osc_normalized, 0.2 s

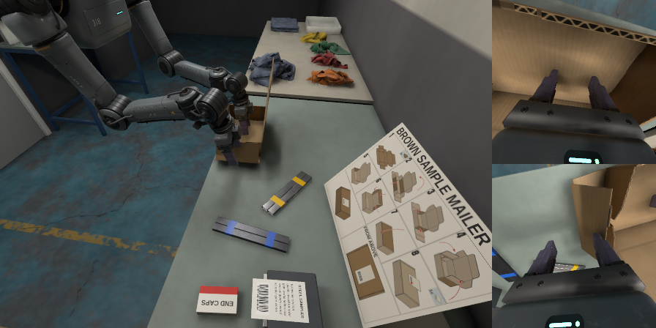R 538 -229 877, 24 17 -96, -1 99 17, 70. L 540 42 797, 18 0 -98, -2 100 0, 60. Base. Camera 654 -819 1394, -10 72 -69, 99 13 0

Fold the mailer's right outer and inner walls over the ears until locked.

[0.000, 0.201, 0.050, 0.000, 0.000, 0.000, -0.50, 0.000, 0.000, 0.000, 0.000, 0.000, 0.000, -0.27, 0.000, 0.000, 0.000]
